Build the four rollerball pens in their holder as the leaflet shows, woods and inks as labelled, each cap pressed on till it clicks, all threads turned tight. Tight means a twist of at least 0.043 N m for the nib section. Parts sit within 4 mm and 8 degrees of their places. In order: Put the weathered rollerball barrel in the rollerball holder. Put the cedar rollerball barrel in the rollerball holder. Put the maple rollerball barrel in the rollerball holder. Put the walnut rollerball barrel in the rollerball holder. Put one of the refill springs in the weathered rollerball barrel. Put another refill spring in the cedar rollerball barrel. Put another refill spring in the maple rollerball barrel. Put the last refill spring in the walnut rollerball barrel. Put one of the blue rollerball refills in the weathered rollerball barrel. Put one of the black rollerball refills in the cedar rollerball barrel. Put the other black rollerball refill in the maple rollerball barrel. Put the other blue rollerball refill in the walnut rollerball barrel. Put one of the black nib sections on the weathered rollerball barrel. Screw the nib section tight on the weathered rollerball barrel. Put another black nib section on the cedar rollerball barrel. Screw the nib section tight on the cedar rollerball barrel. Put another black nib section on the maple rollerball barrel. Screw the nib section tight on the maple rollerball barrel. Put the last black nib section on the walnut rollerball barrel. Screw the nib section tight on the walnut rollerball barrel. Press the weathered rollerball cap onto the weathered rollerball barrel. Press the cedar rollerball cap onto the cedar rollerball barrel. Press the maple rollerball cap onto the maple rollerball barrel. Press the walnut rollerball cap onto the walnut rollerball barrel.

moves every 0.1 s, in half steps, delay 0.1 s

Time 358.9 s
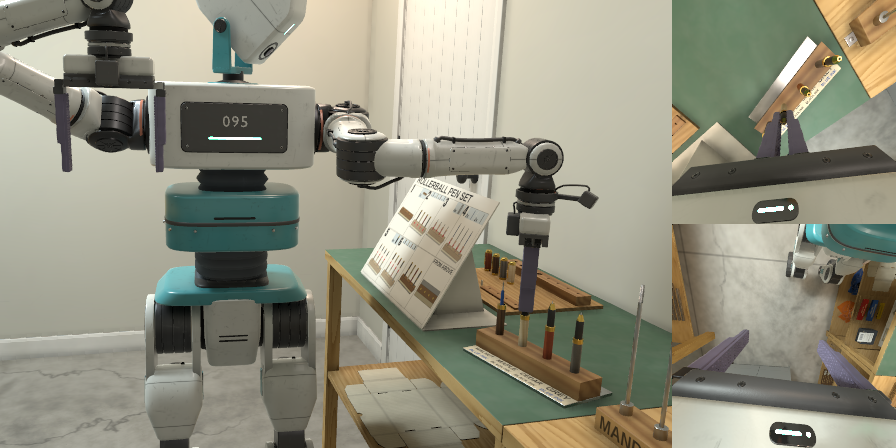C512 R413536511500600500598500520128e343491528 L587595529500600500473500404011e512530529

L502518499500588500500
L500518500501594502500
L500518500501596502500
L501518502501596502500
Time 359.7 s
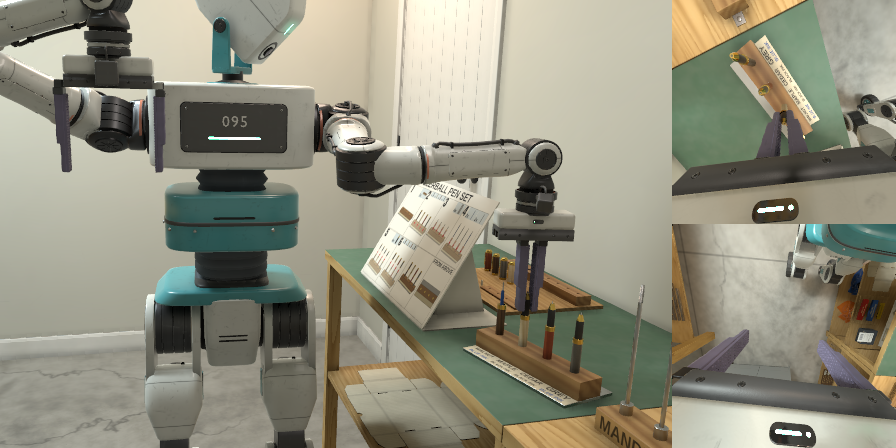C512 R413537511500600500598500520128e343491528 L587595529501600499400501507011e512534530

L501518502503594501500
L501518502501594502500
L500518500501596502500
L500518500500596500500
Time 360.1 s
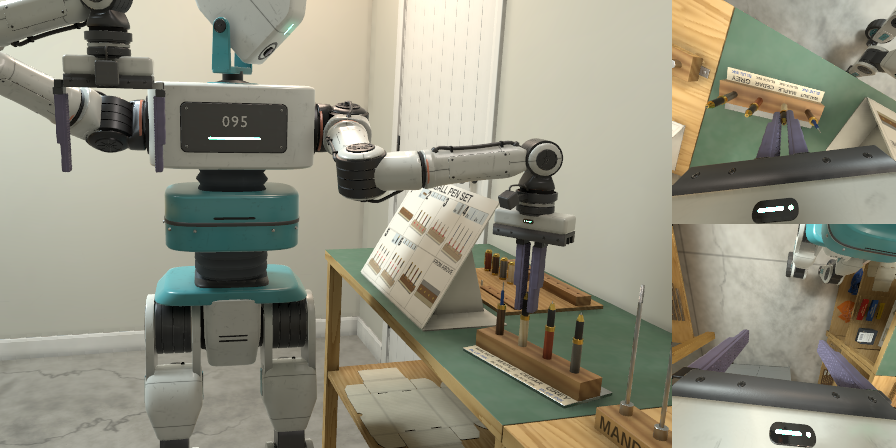C512 R413536511500600500598500520128e343491528 L587595529500600500429500571012e512536530

L500518500500596500500
L500518500503596501500
L500518500503596501500
L500518500501596502500
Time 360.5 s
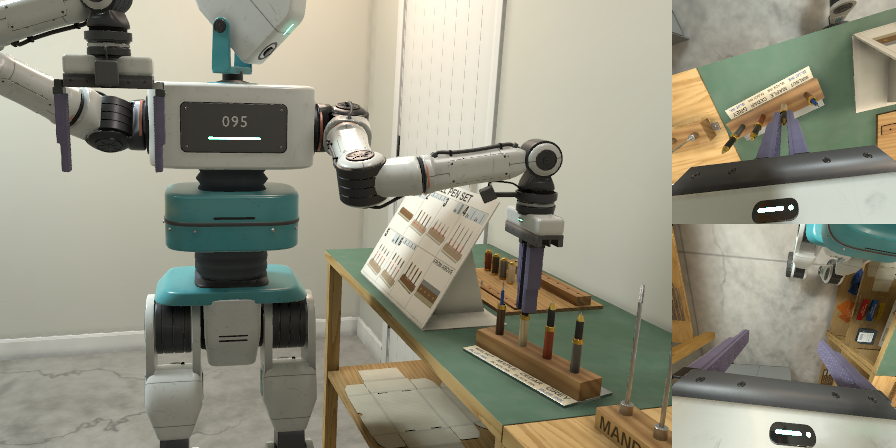C512 R413536511500600500598500520128e343491528 L587595529500600499484501599011e513540531

L499518503500594500500
L499518503500570500500
L500518500503532501500
hold
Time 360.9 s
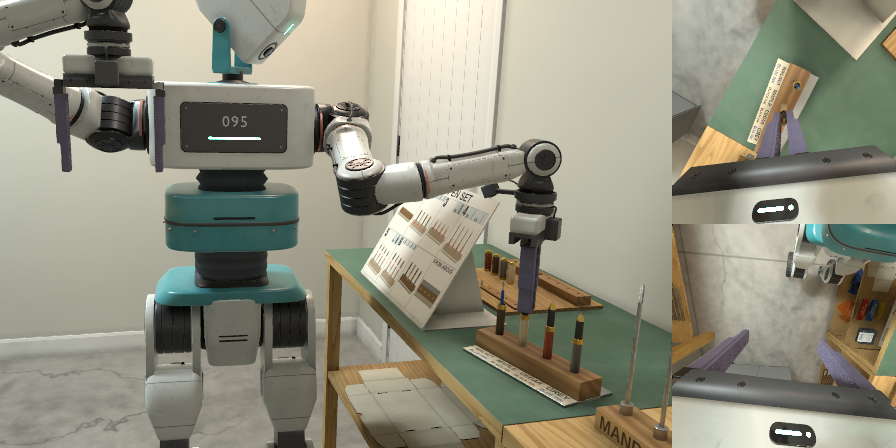C512 R413536511500600500598500520128e343491528 L587595529501600499551500586011e513543532

L500518500501502502500
hold
hold
L499512503
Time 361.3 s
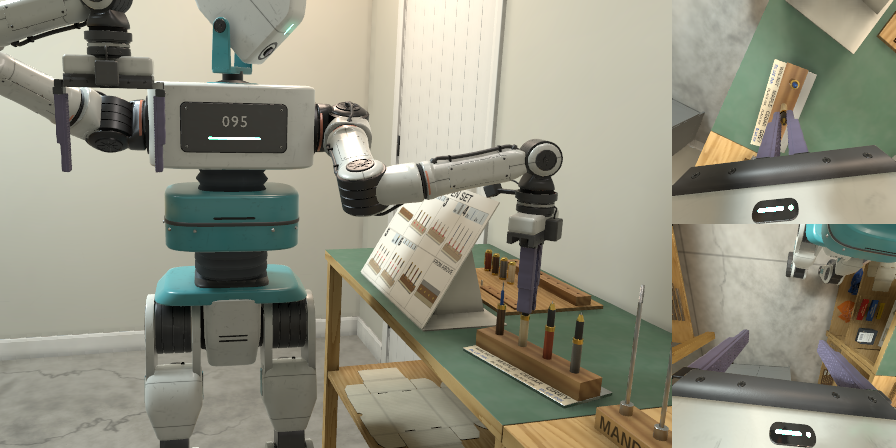C512 R413536511500600500598500520128e343491528 L587595529501600500557500582011e513543532

L499506503501500502513
L500502500
hold
hold
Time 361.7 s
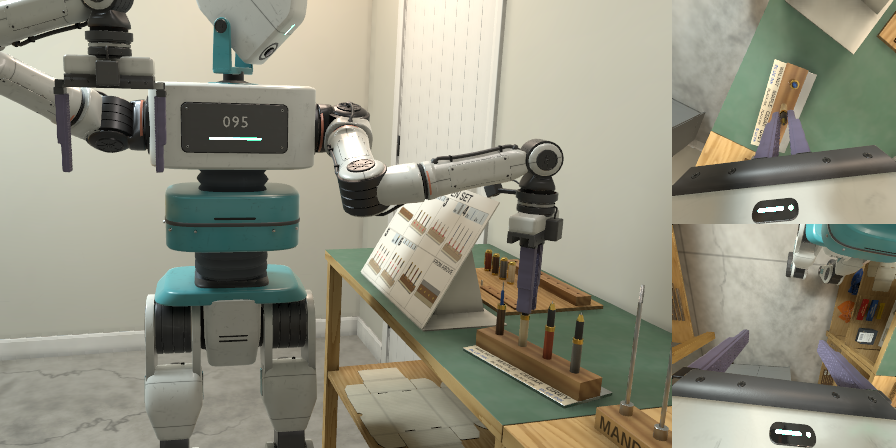C512 R413536511500600500598500520128e343491528 L587595529500600500557500582024e513543532

hold
hold
L500482500500494500500
L500460500500488500500e497460491
L500440500500480500500e500440487
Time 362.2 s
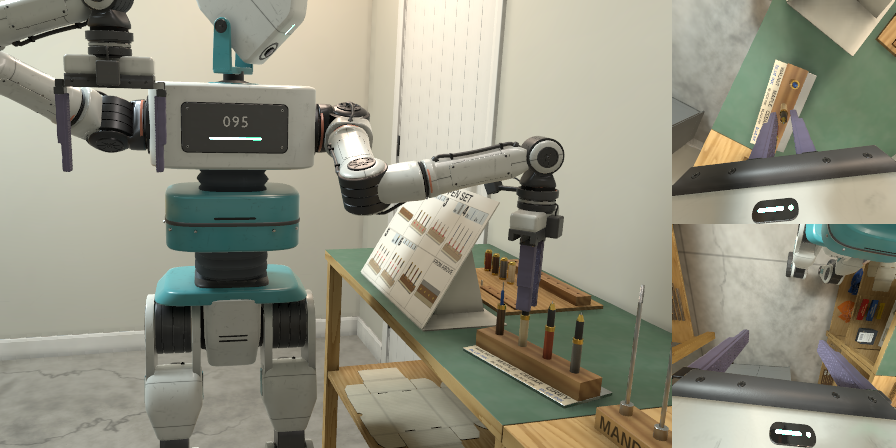C512 R413536511500600500598500520128e343491528 L587594529500600500556500583024e514542532

L501430504500476500500e501432489
L510434530500474500500e513432494
L521446556500472500500e520432497
L523468564502468499500e528454503
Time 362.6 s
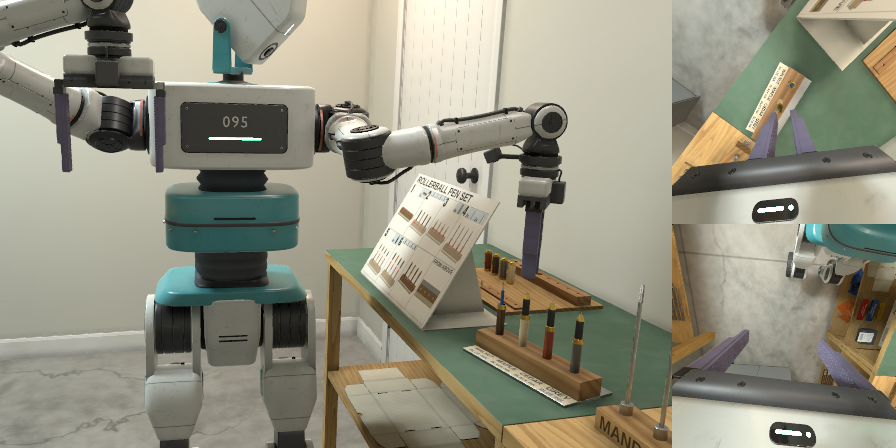C512 R413536511500600500598500520128e343491528 L588578533500600499538500592024e514528529

L522488560502466499500e527484504
L525500568500464500500e534498506
L529502581500464500500
L529504594500466500500
